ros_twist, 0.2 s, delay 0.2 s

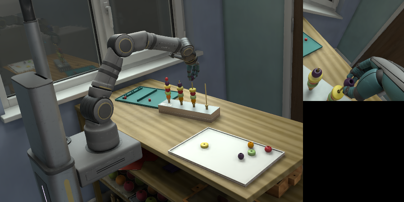R 611 48 207, -4 21 -98, 98 22 0, 15, tips 13 24 104, 20 52 105, 5 52 105. Base. Camera -477 -1148 746, 53 76 -37, 79 -61 -12

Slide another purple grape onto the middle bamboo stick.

twist: {linear: {x: 0.000, y: 0.002, z: -0.031}, angular: {x: 0.00, y: 0.00, z: 0.00}}
gripper: {position: 0.001}
thumb: {thumb_x: 0.000, thumb_y: 0.000, thumb_z: 0.000}
index: {index_x: 0.000, index_y: 0.000, index_z: 0.000}
middle: {middle_x: 0.000, middle_y: 0.000, middle_z: 0.000}
cmd_vel: {linear: {x: 0.000, y: 0.000}, angular: {z: 0.00}}
